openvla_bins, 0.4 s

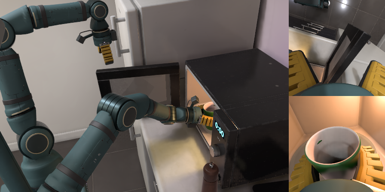R 289 81 1060, 98 2 17, 14 52 -84, 63. L -157 -156 1032, 9 83 55, -34 -50 80, 87. Camera 803, -9 -83 -55

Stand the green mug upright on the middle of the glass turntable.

182 118 145 122 104 132 156 128 128 128 128 128 128 254
